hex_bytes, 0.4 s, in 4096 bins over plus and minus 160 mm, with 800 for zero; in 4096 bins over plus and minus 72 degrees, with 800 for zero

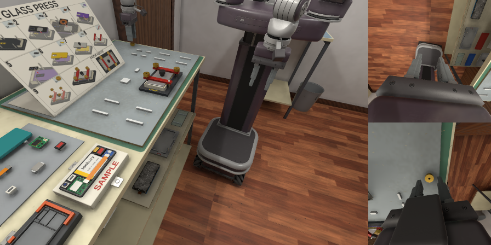R -271 357 1068, -1 100 0, 17 0 99, 39. L 273 306 541, 0 100 1, -90 -1 44, 40. Base. Camera 1253, 4 68 73, 100 -6 0

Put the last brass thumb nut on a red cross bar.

8007FA95880080080096C80080080080080080093B800800800
